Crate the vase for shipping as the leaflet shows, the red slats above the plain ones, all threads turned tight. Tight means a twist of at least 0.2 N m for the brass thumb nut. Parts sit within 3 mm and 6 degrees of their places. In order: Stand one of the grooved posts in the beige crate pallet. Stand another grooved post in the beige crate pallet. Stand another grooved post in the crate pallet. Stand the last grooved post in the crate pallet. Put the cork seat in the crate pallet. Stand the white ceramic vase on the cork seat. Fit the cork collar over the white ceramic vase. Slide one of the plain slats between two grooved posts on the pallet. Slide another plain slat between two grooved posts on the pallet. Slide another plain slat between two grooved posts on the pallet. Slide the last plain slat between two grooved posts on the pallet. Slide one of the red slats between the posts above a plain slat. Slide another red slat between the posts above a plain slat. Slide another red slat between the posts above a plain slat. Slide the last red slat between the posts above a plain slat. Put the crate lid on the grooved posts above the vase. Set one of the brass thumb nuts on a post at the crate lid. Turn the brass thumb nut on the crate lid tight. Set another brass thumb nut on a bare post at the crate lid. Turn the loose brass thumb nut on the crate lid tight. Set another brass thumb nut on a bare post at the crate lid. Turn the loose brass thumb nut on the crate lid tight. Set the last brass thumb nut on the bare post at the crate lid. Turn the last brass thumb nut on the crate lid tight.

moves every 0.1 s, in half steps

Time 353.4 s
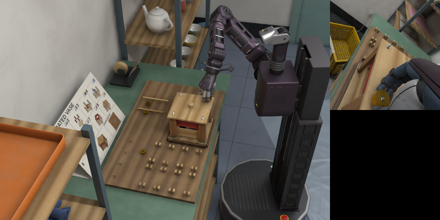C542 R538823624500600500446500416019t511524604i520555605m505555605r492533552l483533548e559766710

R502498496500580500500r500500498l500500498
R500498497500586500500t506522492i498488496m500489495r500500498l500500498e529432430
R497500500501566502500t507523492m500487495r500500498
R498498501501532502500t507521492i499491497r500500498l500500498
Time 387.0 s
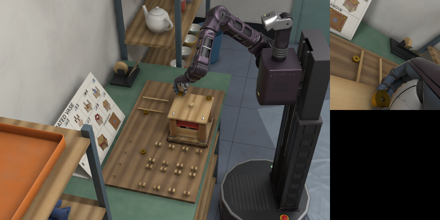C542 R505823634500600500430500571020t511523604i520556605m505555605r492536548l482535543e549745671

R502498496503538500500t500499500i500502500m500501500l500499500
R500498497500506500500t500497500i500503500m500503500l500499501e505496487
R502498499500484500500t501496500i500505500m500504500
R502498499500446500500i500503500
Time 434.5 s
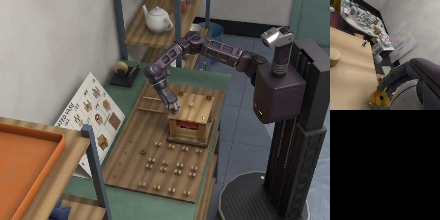C542 R496820601508600495562491422019t512524604i520556605m506554605r492536547l482535543e522774665

R503502498
hold
hold
hold
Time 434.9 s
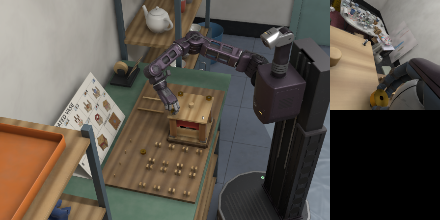C542 R496820601508600495562491422019t512524604i520556605m506554605r492536547l482535543e522774665

R502506499
R502512499501500502500
hold
hold
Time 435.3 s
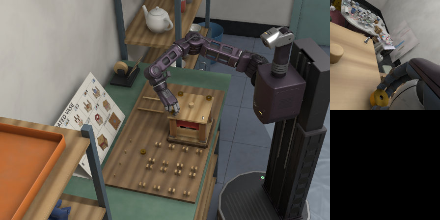C542 R496822601507600495562492422019t512524604i520557605m506555605r492536547l482535543e522775665

hold
R506500501507546507500
R508500501514592512500t501513497
R508500501510612510500e548468579
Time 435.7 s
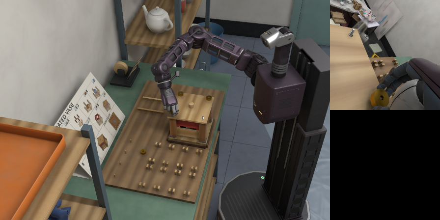C542 R496822601501600500525500403018t510525604i520556605m506555605r492536547l482535543e526771673

R507500500503612505500
R504500499498604501500t505512497i499493498e544434525
R505500497497594500500
R505500497500586500500
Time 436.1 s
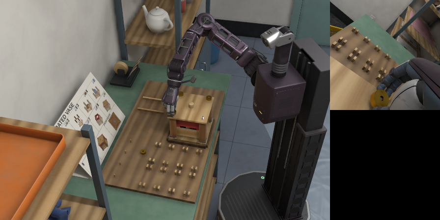C542 R496822601500600500449500414018t510524604i520556605m506554605r492536547l482535543e537753675

R506500498500574500500e534412447
R506500498500568500500e521448461
R503500498500566500500e502484479
R503500498500582500500t506512496e483512483
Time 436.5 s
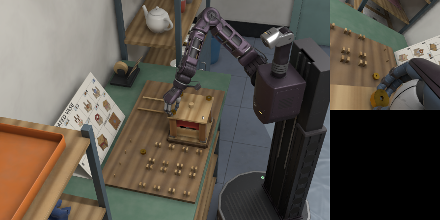C542 R496822601501600500418500443018t510524604i520556605m506555605r492536547l482535543e539747670

R502500496500600500500e463532475
R502500496501612502500e459524448
R501500494501616502500
R503500493501616502500e493470385
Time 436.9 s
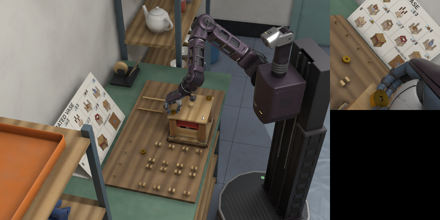C542 R496822601500600499402501518018t512524604i520555605m506554605r492536547l482535543e532750660

R501500494503614500500t504511497i499495499m499496498e515454368
R501498494503584500500t502505499i500498499m500498499e520464396
R499498496501546502500t500499500i500501500m500501500e513480442
R499500498500512500500t501497500i500503500m501502500
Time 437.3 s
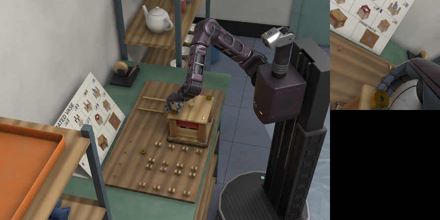C542 R496822601500600500422500562021t510522604i520556605m505555605r492536547l482535543e535743641

R500500497500490500500t501495500i500505500m500504500
R500500497500454500500t502495500i500505500m500507500r500498502l500499503
R502498499500416500500r500498503e497512583
R504498499500394500500r500499505l500499505e485542621
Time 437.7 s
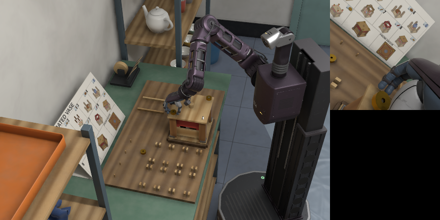C542 R496822601501600500403501526032t512517604i520562605m505562605r492534550l482534545e535743649

R506500501500390500500r500499504e478578640
R501500502498390501500r500500502e489584630
R500500500498390501500r500500502l500500501e499584613
R502498499500394503500l500500501
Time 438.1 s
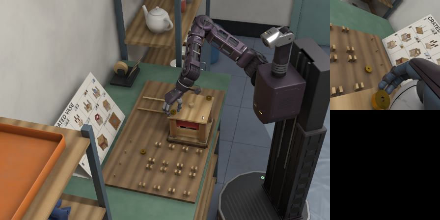C542 R496822601500600500413500450033t513516604i520562605m505562605r492534553l482534548e532759674

R500500500500402500500r500500502
R500500500500408500500
R500500500499412498500r500500501e494540519
R500498500497410500500r500500501
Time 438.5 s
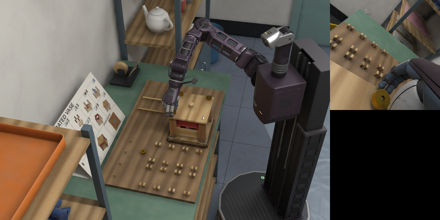C542 R496822602500600501462501408033t513516604i520562605m505563605r492534555l482534549e533768682

R500498497498402501500
R502500499500394500500
R500500497500388500500e460540447
R500500497500392500500t500504500i500496500m500496500l501499501
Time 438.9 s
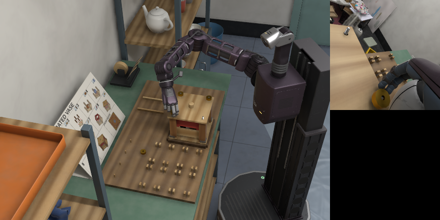C542 R496822602500600500535500406033t513516604i520562605m505562605r492534555l482534549e526778677

R502500496500418500500
R503500498500452500500t500506500i499498500m500498500r500500499l501500500e482502461
R504500499501480502500i500496500m500496500r500499500
R503498500501494502500t500503500m500496500r500499500
